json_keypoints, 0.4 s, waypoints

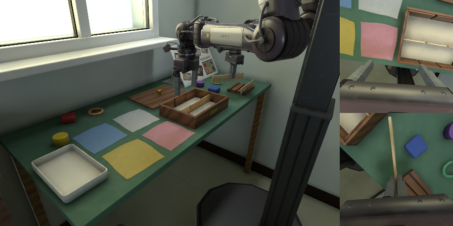R 294 -322 118, -1 0 -100, 79 -61 0, 4. L 309 127 180, 0 0 -100, 0 -100 0, 110. Base. Camera -126 826 482, 53 -72 -45, -81 -59 0
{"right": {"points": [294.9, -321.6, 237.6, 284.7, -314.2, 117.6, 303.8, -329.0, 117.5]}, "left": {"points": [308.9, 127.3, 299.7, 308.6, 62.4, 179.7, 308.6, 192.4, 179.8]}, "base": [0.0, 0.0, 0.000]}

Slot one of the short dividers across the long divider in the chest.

{"right": {"points": [308.5, -214.5, 236.6, 303.9, -205.1, 116.6, 313.0, -223.3, 116.5]}, "left": {"points": [308.6, 127.8, 299.7, 308.5, 62.7, 179.8, 308.5, 192.7, 179.7]}, "base": [0.2, 0.2, 0.000]}
